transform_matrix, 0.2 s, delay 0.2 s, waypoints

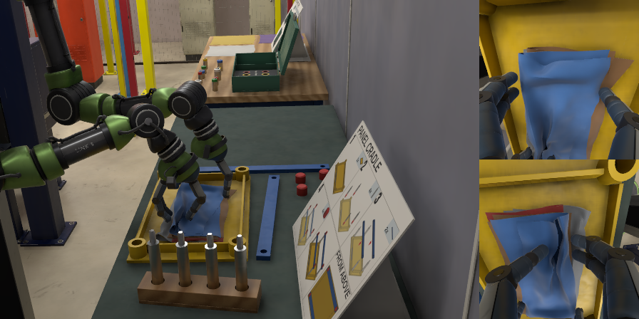R 443 -62 58, -7 -1 -100, -100 -4 7, 30, tips 0 -23 145, 12 24 146, -12 25 146. L 474 96 47, -23 2 -97, 97 -5 -23, 111, tips 0 65 145, 12 -63 147, -12 -64 147. Base. Camera 671 -1145 668, -7 91 -40, 100 6 -4
right matrix: 0.038 -0.997 -0.074 0.443 -0.999 -0.037 -0.006 -0.062 0.003 0.074 -0.997 0.058; gripper: 0.030; thumb: 0.000 -0.023 0.145; index: 0.012 0.024 0.146; middle: -0.012 0.025 0.146
left matrix: 0.056 0.972 -0.230 0.474 0.998 -0.054 0.016 0.096 0.003 -0.230 -0.973 0.047; gripper: 0.111; thumb: 0.000 0.065 0.145; index: 0.012 -0.063 0.147; middle: -0.012 -0.064 0.147
base: 0.000 0.000 0.000

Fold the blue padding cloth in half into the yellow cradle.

right matrix: 0.029 -1.000 -0.009 0.445 -1.000 -0.029 -0.001 -0.065 0.001 0.010 -1.000 0.057; gripper: 0.015; thumb: 0.000 -0.018 0.143; index: 0.012 0.018 0.145; middle: -0.012 0.018 0.145
left matrix: 0.055 0.973 -0.223 0.474 0.999 -0.053 0.013 0.097 0.001 -0.224 -0.975 0.047; index: 0.012 -0.064 0.147
